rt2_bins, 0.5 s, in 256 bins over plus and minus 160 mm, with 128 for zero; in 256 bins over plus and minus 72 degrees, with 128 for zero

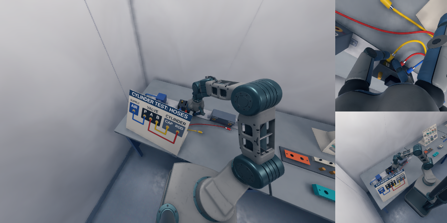R 528 149 881, 7 -2 -100, 23 97 0, 15, tips 0 -17 156, 127 0 135, 0 17 156, -126 0 136. Base. Camera 11 185 1544, 57 18 -80, 30 -96 0

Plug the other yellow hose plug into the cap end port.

0 88 92 134 129 131 61 225 128 127 128 127 128 128 128 128 128 128 128 128 128 128 128
